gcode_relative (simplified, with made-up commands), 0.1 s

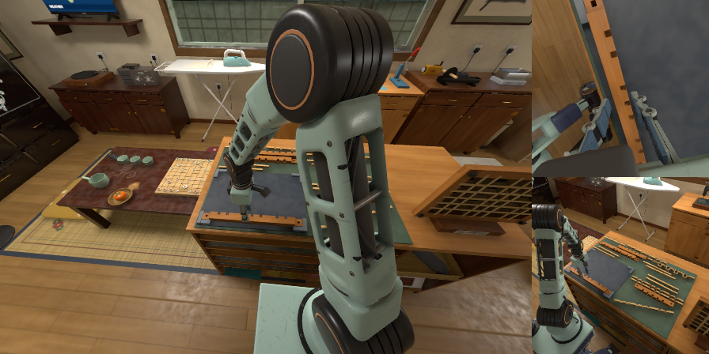R 360 250 80, 0 0 -100, 100 0 0, 42. Base. Head 5 48. Camera -1 142 695, 67 6 -74, 9 -100 0

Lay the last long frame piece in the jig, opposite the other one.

M100 (base) 2.8 6.1 0.0
